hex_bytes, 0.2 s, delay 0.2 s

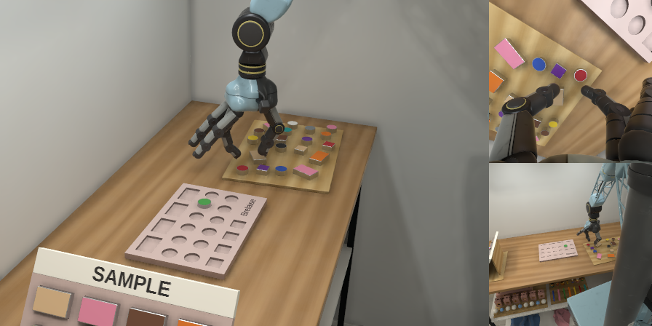R 29 633 1312, 0 100 0, -97 0 -23, 39, tips 0 -32 176, 30 124 157, 0 30 178, -30 124 157. Camera 694, 1 46 89, 100 -3 0

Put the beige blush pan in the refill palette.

7997B980F7F2808826BF2800800800800800800800800800800800800
